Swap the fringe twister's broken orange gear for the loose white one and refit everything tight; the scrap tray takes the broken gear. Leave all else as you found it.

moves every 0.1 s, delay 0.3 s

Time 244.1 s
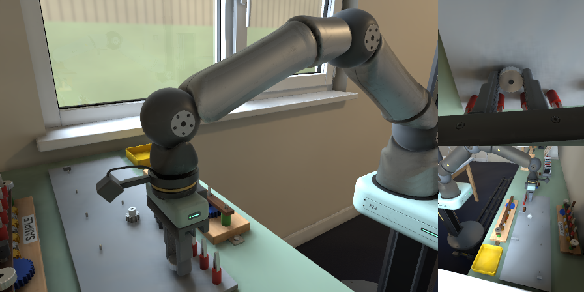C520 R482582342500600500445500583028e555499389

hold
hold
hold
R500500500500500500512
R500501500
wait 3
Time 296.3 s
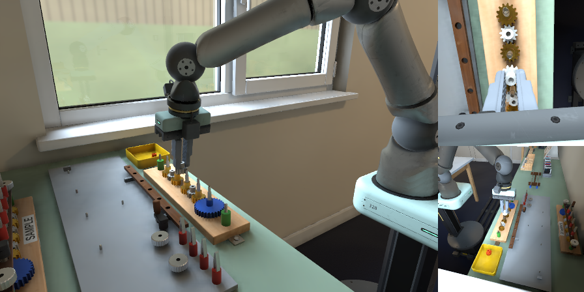C520 R476569407491598515583499555012e566480404

hold
hold
R500502500
R500503500
R500504500
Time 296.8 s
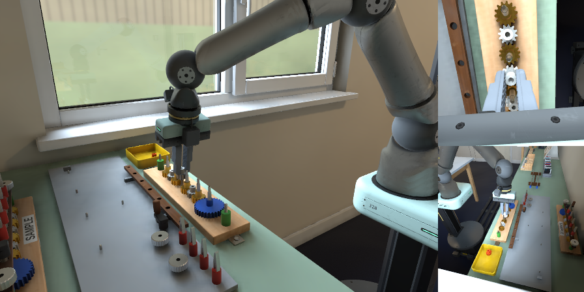C520 R476571407491598515583500555012e566480404

R500504500
R500505500
R500504500
R500504500
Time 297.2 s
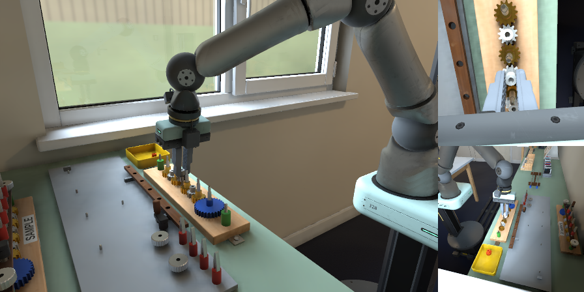C520 R476572407491598515583500556012e565481404

R500504500
R500504500
R500504500
R500504500
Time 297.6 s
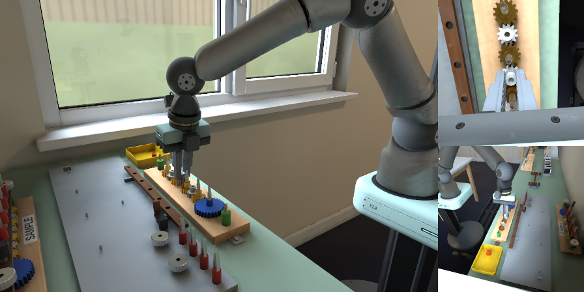C520 R476574407491598515583499556012e565481403

R500504500
R500504500
R500504500
hold
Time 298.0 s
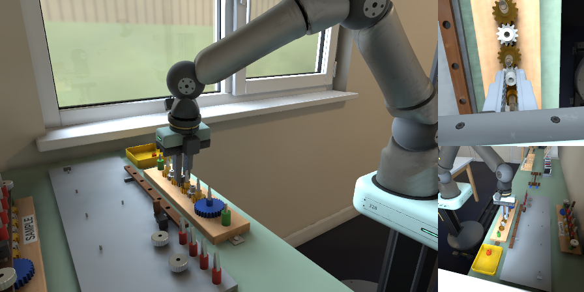C520 R476576407491598515583500556012e564482403

hold
R500500500500500500514
hold
hold
hold
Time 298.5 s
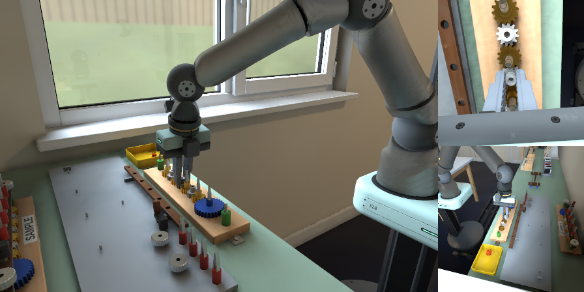C520 R476577407491598515583500556012e564482403

hold
R500487500
R500475500
R499471499499500500500
R496475498498500499506
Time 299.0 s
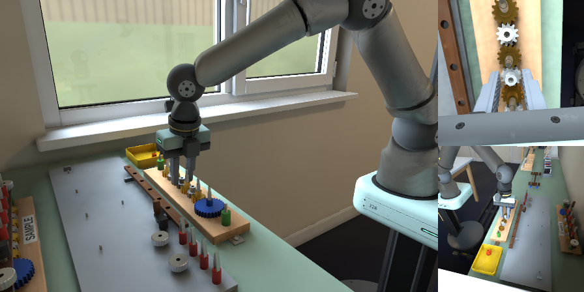C520 R476576407491598515583499556026e564481403

R487485495497500497500
R477496492495500496500
R470510489494500496500
R470516489493500496500
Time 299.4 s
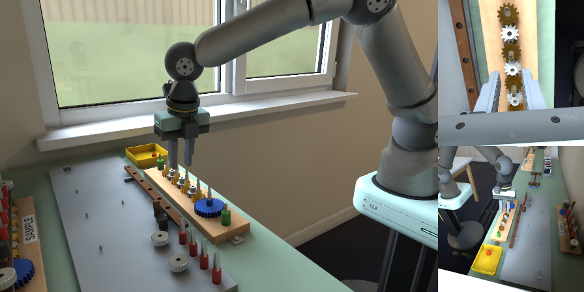C520 R475565406492599513583500556032e564481405

R475518490494500496500
R482515493495500498500
R491508496497500499500
R497503499
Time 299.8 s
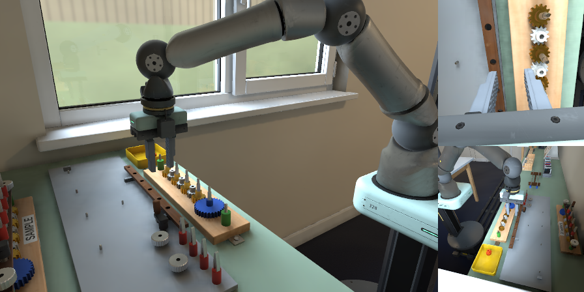C520 R462569401499600504583499556032e550495407

hold
hold
R500511500
R500522500
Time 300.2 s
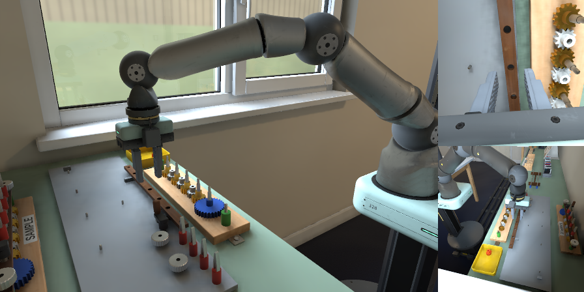C520 R459572400500600500583500556032e547498408

R500525500
R500518500
R500510500
hold
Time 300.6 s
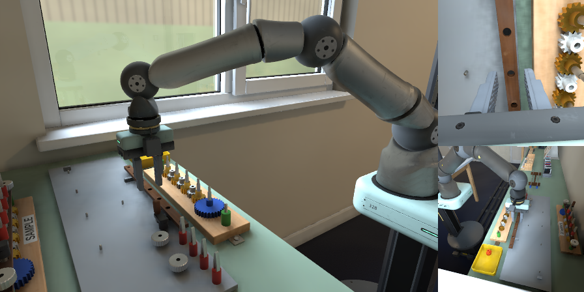C520 R459579400500600500583500556032e546500407

hold
R500500500500500500468
hold
hold
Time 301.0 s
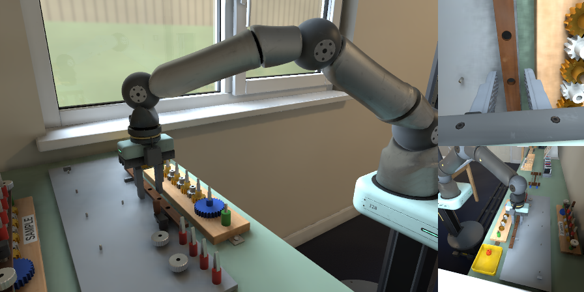C520 R459582400500600500583500556032e546501407

hold
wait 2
R501487500
R502474500
R509466500
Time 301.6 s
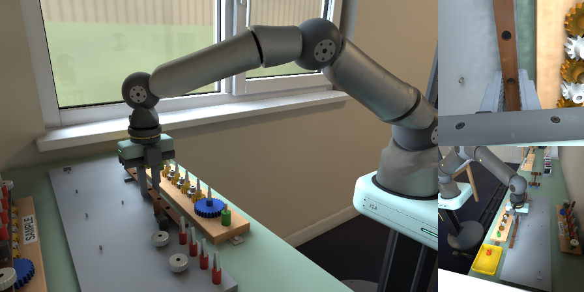C520 R459582400500600500583500556017e546501407

R517465501
R528469501
R535480501
R535492501
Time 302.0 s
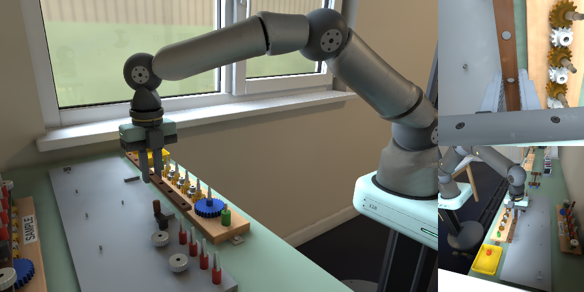C520 R463569400500600500583500556017e551493408

R530502501
R520509501
R510511501
R503507501
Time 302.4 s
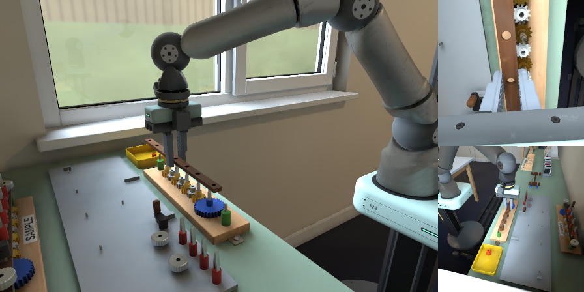C520 R477564401500600500583500556017e564480408

hold
hold
R500502500
R500504499
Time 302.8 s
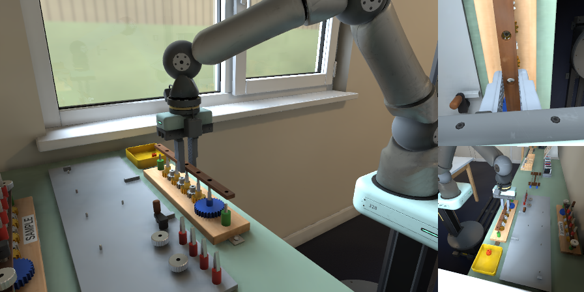C520 R480567401500600500583500556017e565479408

R499505499
R500505500
R500505500
R500506500
R500506500
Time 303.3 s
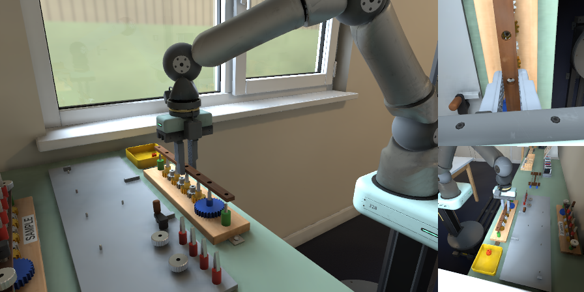C520 R480569401500600500583500556017e565480408

R500505500
R500505500
R500506500
R500506500
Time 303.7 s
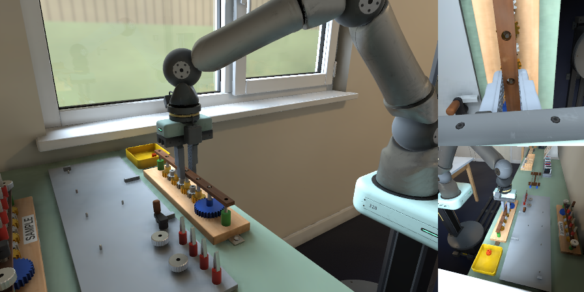C520 R480571401500600500583500556017e564480407

R500505500
R500505500
R500505500
R500504500
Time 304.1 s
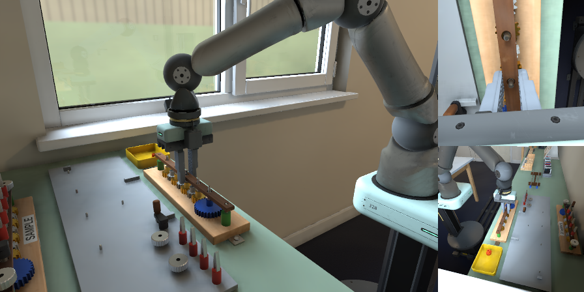C520 R480574401500600500583500556017e563481407

R500502500
hold
hold
R500501500500500500515
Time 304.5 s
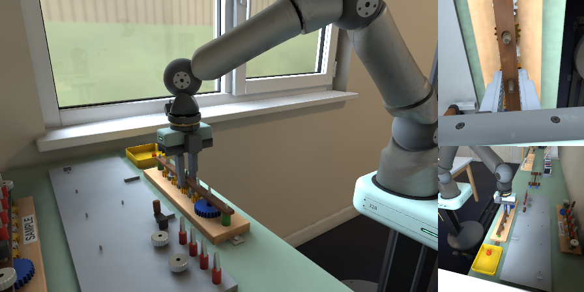C520 R480576401500600500583500556017e563482407

R500500500
hold
hold
hold
R500487500
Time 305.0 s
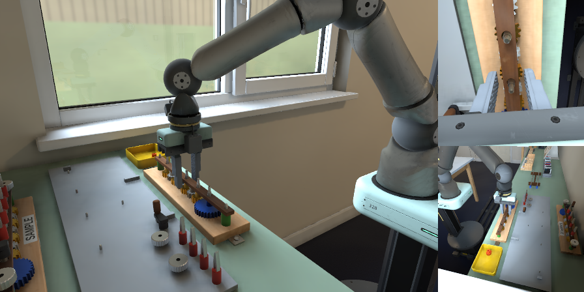C520 R480576401500600500583500556032e563482407

R500475500
R500472498500494500500
R498477493500487500508
R496482480500476500500
R494488468500466500500
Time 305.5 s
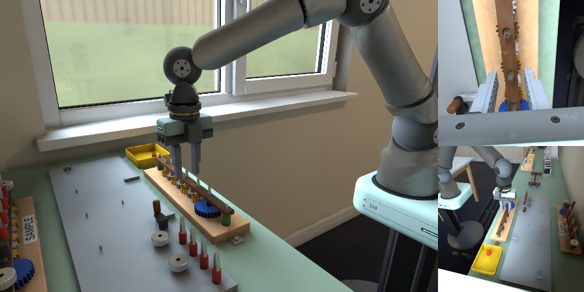C520 R480567400500600500581500559032e565479408

R492496459500459500500
R492501456500456500500
R492506454500455500500
R491508454500455500500
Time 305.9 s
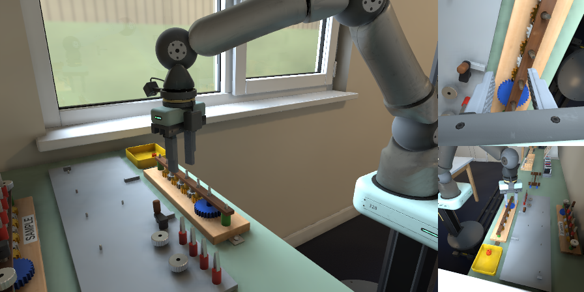C520 R477561388500600500544500590040e563481406

R492509457500458500500
R493510462500462500500
R494509469499469500500
R495508476499476500500
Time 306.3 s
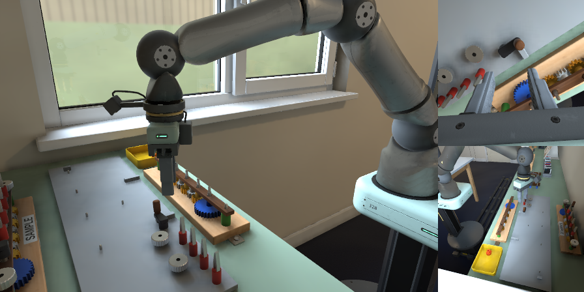C520 R474565368500600501479499598040e557490401

R498504488500487500500
R500501496500496500500
R500500500
hold
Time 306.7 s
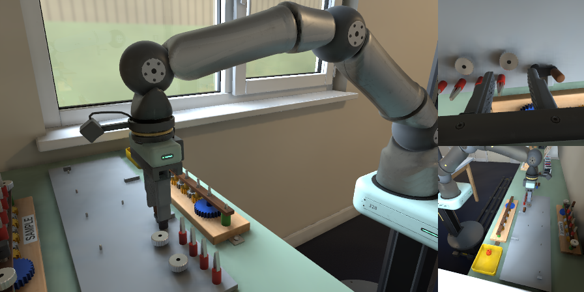C520 R472568357500600500445500584040e552497397

R500502500
R500510500
R500520500
R500526500
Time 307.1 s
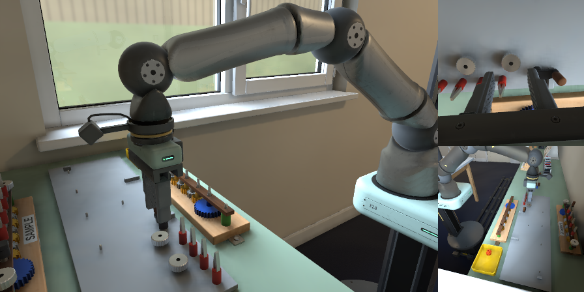C520 R472568357500600500445500583040e552497397

R500525500
R500521500
R500515500
R500508500
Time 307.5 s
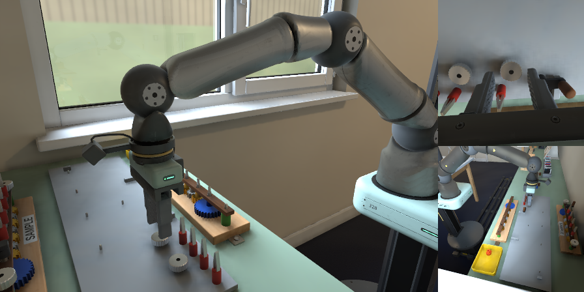C520 R472578357500600500445500583040e551499396

hold
hold
R500500500500500501460
hold
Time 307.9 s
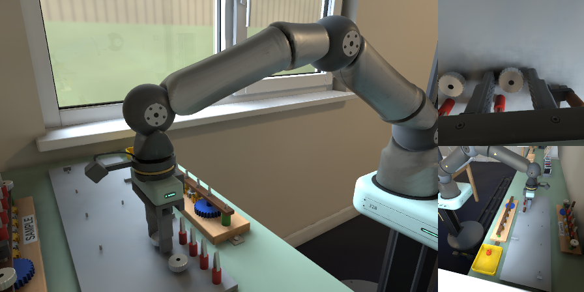C520 R472582357500600500445500583040e550501396

R500499500500500500500
hold
hold
hold
R500485500
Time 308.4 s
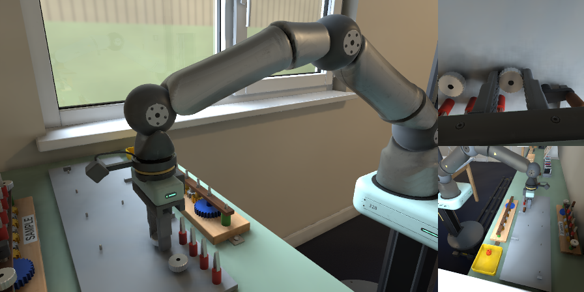C520 R472582357500600500445500583028e551500396

R500470500
R500464501500497500500
R499468505500492500500
R497472519500482500500
R495479533500472500500
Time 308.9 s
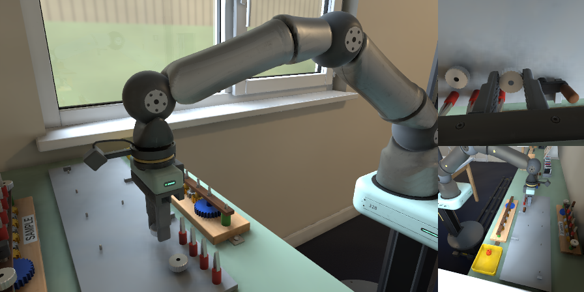C520 R472574357500600500444500583028e552498397

R492486544500465500500
R492490549500461499500
R491493552501460500500
R491495552500460500500
